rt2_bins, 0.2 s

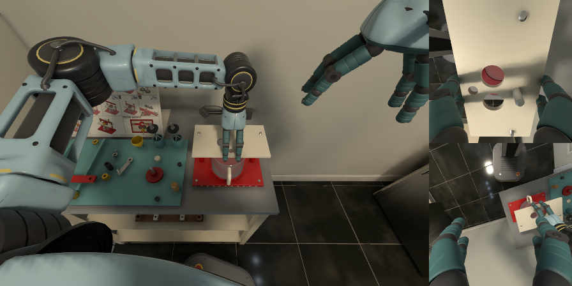R 403 -119 420, 0 0 -100, 0 100 0, 112, tips 19 -66 131, 19 66 131, -19 66 131, -19 -66 131. L 468 79 174, 0 0 -100, 96 29 0, 112, tips 19 70 128, 19 -70 128, -19 -70 129, -19 70 128. Base. Camera 126 23 584, 60 19 -78, 30 -95 0

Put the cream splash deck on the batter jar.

0 128 128 128 128 128 128 0 128 128 128 128 128 128 128 128 128 128 128 128 128 128 113 128 128 128 6 128 128 128 128 128 128 128 128 128 128 128 128 128 128 128
